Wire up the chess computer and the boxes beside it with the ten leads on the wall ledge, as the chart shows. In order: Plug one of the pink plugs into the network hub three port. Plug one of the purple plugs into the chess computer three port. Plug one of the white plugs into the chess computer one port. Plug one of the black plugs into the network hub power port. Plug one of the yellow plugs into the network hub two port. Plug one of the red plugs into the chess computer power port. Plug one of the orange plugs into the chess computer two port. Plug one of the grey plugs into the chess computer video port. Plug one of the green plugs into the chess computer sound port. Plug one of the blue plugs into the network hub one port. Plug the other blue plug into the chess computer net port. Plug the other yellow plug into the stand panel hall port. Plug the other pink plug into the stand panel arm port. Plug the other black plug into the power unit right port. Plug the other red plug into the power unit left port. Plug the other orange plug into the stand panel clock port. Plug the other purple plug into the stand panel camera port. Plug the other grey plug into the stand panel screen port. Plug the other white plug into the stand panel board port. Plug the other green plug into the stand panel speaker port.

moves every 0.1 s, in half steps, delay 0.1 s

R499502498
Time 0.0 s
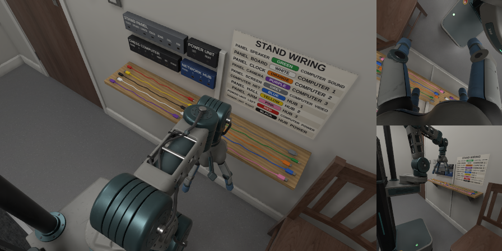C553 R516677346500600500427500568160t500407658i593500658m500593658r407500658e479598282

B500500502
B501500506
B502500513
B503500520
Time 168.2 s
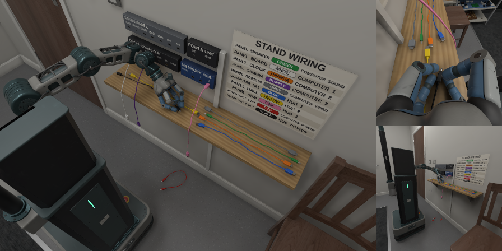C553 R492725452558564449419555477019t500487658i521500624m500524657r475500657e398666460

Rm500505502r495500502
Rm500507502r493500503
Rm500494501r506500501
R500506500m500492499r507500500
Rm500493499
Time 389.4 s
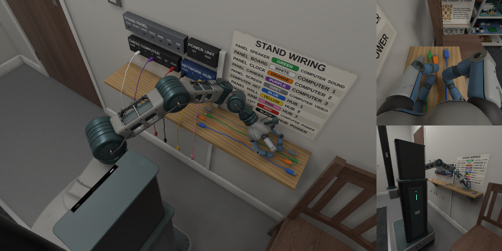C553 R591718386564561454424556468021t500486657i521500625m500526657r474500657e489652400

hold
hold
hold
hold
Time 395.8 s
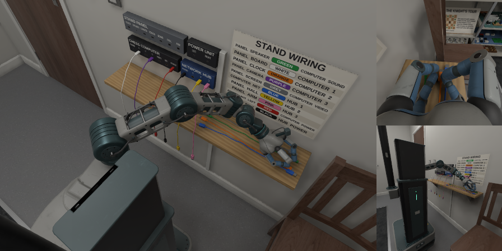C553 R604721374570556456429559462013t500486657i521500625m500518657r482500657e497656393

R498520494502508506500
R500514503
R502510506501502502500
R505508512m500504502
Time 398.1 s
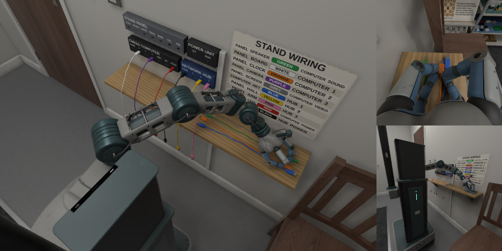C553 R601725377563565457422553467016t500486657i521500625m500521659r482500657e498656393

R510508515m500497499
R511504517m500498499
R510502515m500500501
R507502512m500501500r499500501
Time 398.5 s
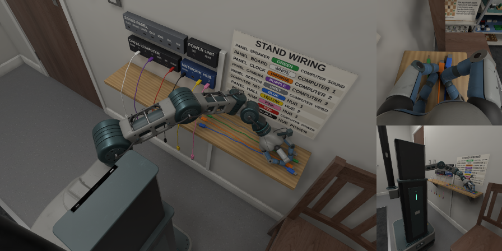C553 R603726379562566458422553467011t500486657i521500625m500517657r483500657e499659394

R506500510
Rr498500502
R503502503m500501501r498500502
Rr497500502
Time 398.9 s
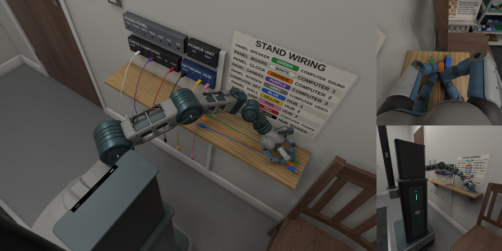C553 R603726381563566458422553467012t500486657i521500625m500517657r483500658e500660394

Rr496500501
Rr495500500
hold
Rr495500500
Rm500502500
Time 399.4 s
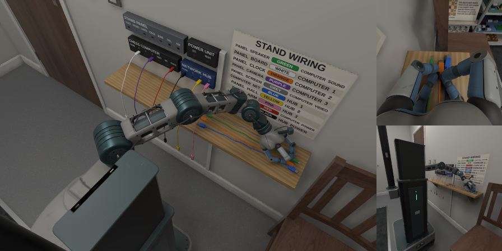C553 R604726381563565458422553467012t500486657i521500625m500517657r481500657e500660394

Rm500501500r496500501
R499502498r497500502
R496502495r501500502
R495502491504500499500r505500501
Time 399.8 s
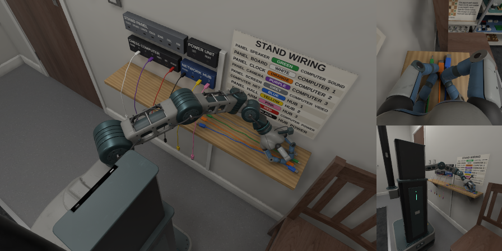C553 R603726380563565458422553467012t500486657i521500625m500517657r481500657e500660394

R493502488509500498500r506500500
R494498487516500494500r503500500
R495498491525500489500r499500500
R496498493529498488500r497500500
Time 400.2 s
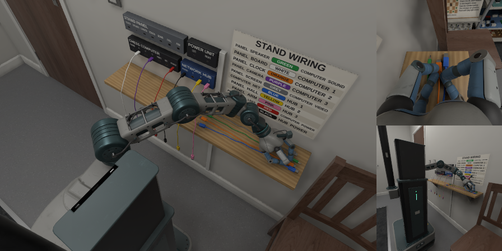C553 R602726379566567465425560473010t500486657i521500625m500515656r486500657e496654390

R498498494531498487500r497500500e466494471
R496498493529498488500r498500500e453538474
R494498492524498491500
R491500486515498493500r499500500e461556481
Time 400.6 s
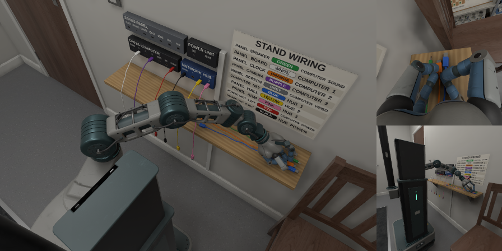C553 R601725378572567480430570486010t500486657i521500625m500515656r483500657e488657385

R492500481e469540484
R486498483e481512490
R492494484
R495484491496502501500
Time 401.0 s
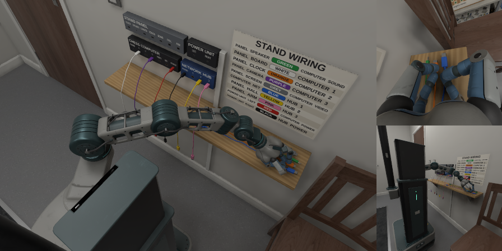C553 R599724374573566482432572487011t500486657i521500625m500516657r482500657e483662382

R497476503490502503500
R502478514472502507500
R504486523458502512500
R505494527455504512500
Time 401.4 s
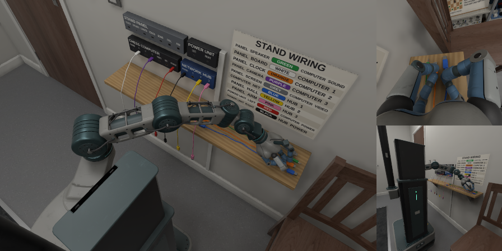C553 R599720376569565470428565476012t500486657i521500625m500517657r482500657e486661389

R502496522461504509500
R500496513474502506500
hold
hold
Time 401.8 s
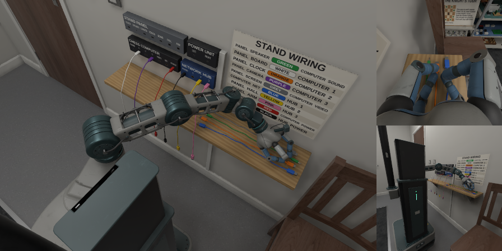C553 R600720379566562456425556465012t500486657i521500625m500517657r482500657e491665396

hold
hold
Rm500507500r494500500
hold
Rm500507500r493500500
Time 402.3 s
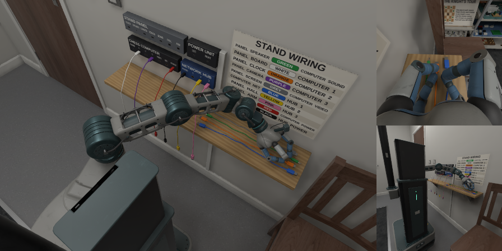C553 R600720379566561456425556465017t500486657i521500625m500522657r478500657e491665396

hold
Rr497500500
hold
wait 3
R512500495499500498500
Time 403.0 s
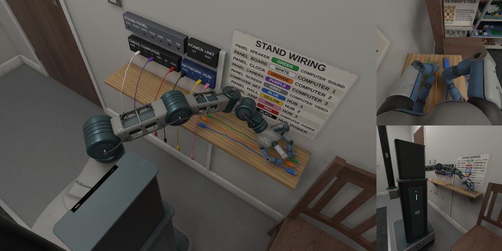C553 R600720379566562456425556465021t500486657i521500625m500526657r474500658e491665396

R523502494497500497500
R531510490497500497500
R528516493499500496500
R516520492499500496500
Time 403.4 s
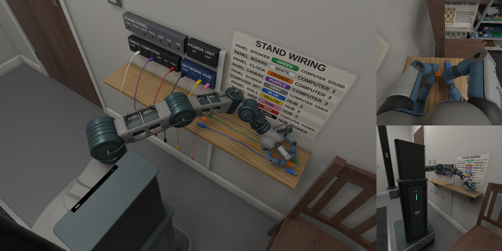C553 R604721377566560455425556464021t500486657i521500625m500526657r474500658e496668395

R506518492499500496500
R501514494497500497500
R499510496496500495500m500502501
R499506498
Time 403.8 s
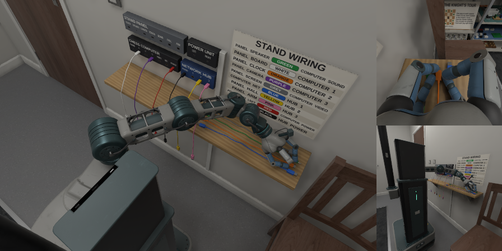C553 R606724376568557454427558464020t500486657i521500625m500525657r474500657e497671395

R499506498
hold
Rr498500501
Rm500503501r497500501
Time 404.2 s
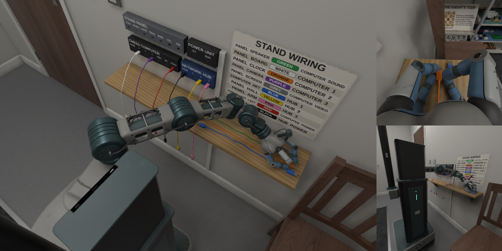C553 R606725376569556454428559463020t500486657i521500625m500525657r475500657e496671395

Rr496500502
Rm500494501r506500501
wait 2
Rm500498500r502500500
hold
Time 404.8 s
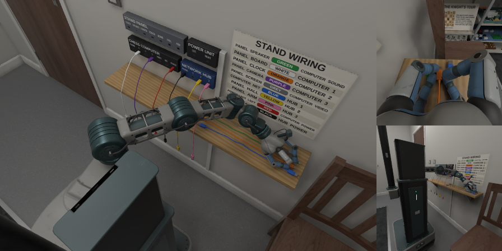C553 R606725376569556454428558463017t500486657i521500625m500522659r478500659e496671395

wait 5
R502496499
R500490497
R499480493
R498474488500502500500
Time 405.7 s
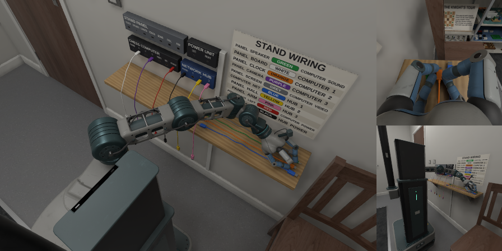C553 R606723375569556454428558463017t500486657i521500625m500522659r478500659e496670395

R497478471500506500500
R497490459500510500500
R496502464500508500500
R499510480500504500500
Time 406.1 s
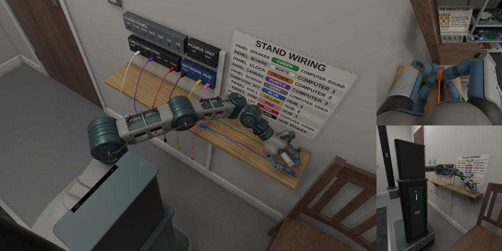C553 R605720369566556451426558467017t500486657i521500625m500522659r478500659e496668393

R499512493500502500500
R500508497
hold
hold
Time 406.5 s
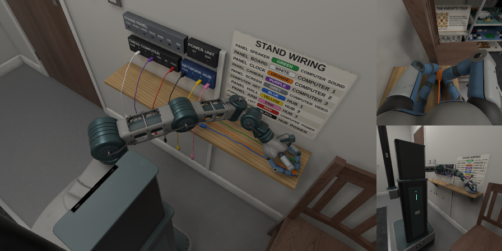C553 R605722367566556450425558468017t500486657i521500625m500522659r478500659e497669392

Rm500504500r496500500
Rm500506500r494500500
Rm500507500r493500500
Rm500503500r496500500
Rm500500499r500500499
Rm500498499r502500499
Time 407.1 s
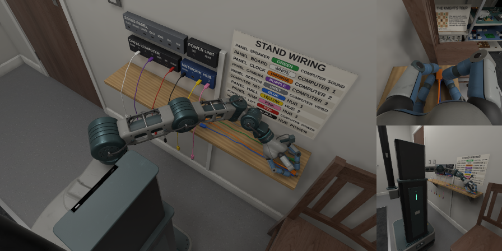C553 R605722367566556450425558468022t500486657i521500625m500527658r473500658e497669392

R500500500
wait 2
R498500501
R495502504503500503500
R491504508505500506500
R488504507505500506500
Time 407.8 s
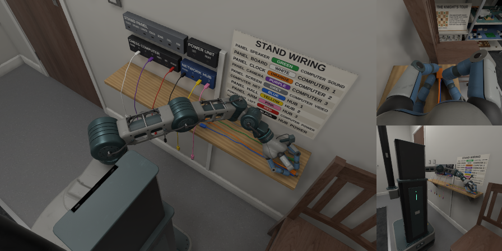C553 R604723368564558451424557469022t500486657i521500625m500527658r473500658e497669392

R490504506504502505500
R494504505504502505500
R497502503
hold
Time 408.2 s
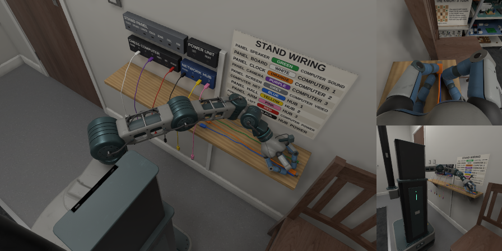C553 R603724369562561452422556471022t500486657i521500625m500527658r473500658e496668393

hold
hold
R500500500m500493500r507500500
hold
Rm500493500r507500500
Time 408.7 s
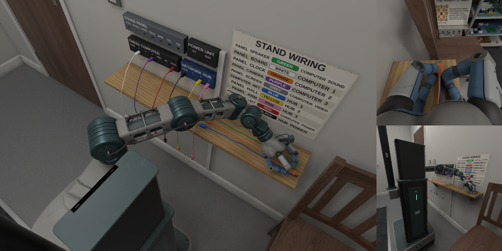C553 R602724369562562452422556471018t500486657i521500625m500524658r476500658e496668392

hold
hold
hold
hold
hold
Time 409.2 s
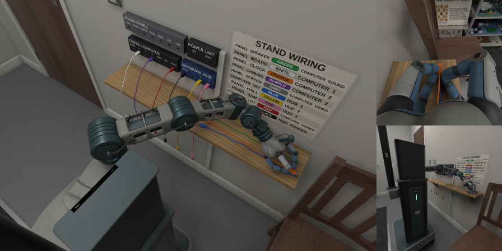C553 R602724369562562452422556471014t500486657i521500625m500519658r481500658e496668393

hold
R500502500
R500506500
hold
Rm500499499
hold
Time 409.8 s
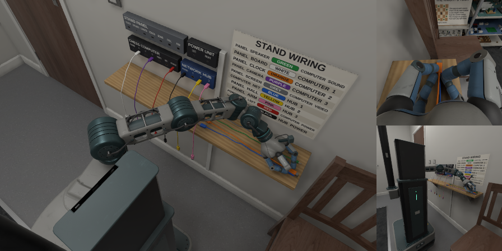C553 R602725369562562452422556471012t500486657i521500625m500517657r481500658e497668393

hold
Rm500493499r508500499
hold
Rm500493499r508500498
Rm500493499r510500497
Rm500493499r511500496
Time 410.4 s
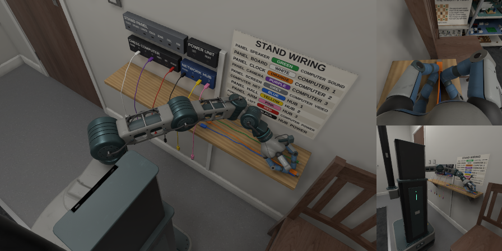C553 R602725369562562452422556471009t500486657i521500625m500514658r485500659e497668393

Rm500492498
Rm500492497
hold
hold
R498486501500494500500
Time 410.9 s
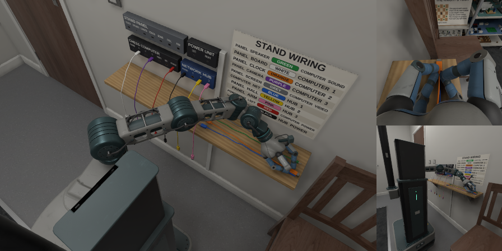C553 R602725369562562452422556471008t500486657i521500625m500513659r485500659e497668393

R497470503499488498500
R493444504499480498500
R490422506499474498500
R483400511499468496500
